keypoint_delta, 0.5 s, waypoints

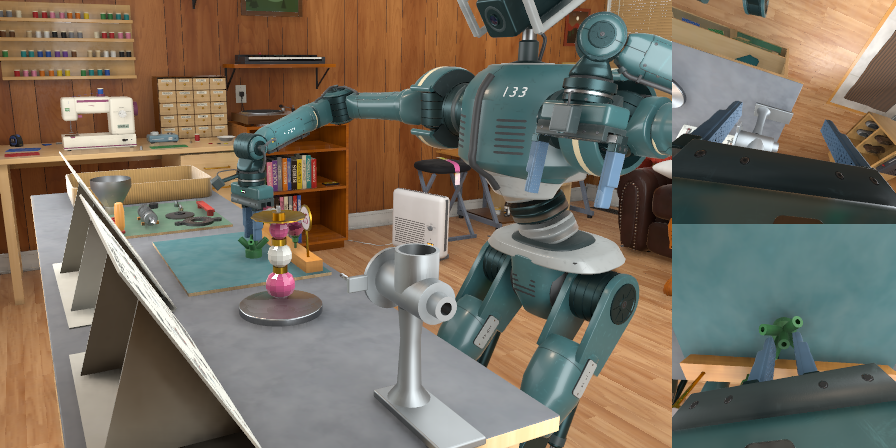R -199 403 1489, 0 100 1, -67 -1 74, 25. L 319 178 880, -17 98 -10, 51 0 -86, 110. Base. Camera 467, 0 25 97, 100 0 0

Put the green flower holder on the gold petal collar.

R501501501482501517516501480 L500500500 B500500500
